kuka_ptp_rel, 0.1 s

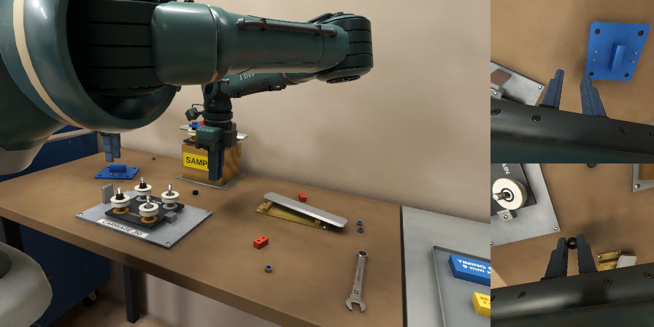R joints 94 38 -108 109 -92 74 -19, 419 -136 95, 0 0 -100, 100 -1 0, 14. L joints 89 47 -104 111 -96 77 -9, 416 189 83, 0 0 -100, 96 29 0, 26. Torso joints 415. Base. Camera -208 -482 365, 87 38 -32, 41 -91 6

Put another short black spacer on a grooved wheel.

R: PTP_REL {A1 0.74, A2 -1.00, A3 -0.11, A4 3.92, A5 -0.36, A6 0.15, A7 4.87}
R: GRIP(0.0)
L: PTP_REL {A1 -0.35, A2 0.10, A3 0.35, A4 -3.99, A5 0.92, A6 -0.19, A7 -1.33}
SET_torso({t1 -2.1})
